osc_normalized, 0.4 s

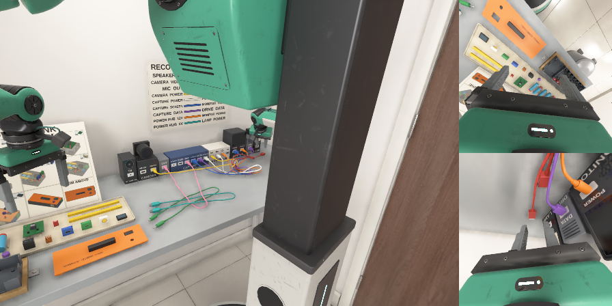R 483 -643 70, 22 -45 -87, 90 43 0, 34. L 368 341 212, 0 0 -100, -41 91 0, 110. Base. Camera -291 397 548, 64 -66 -39, -70 -71 5

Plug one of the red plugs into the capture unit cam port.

[-0.034, 0.159, -0.253, 0.003, 0.003, -0.067, 0.65, 0.000, 0.003, -0.001, 0.000, 0.000, 0.000, -1.00, 0.000, 0.000, 0.000]
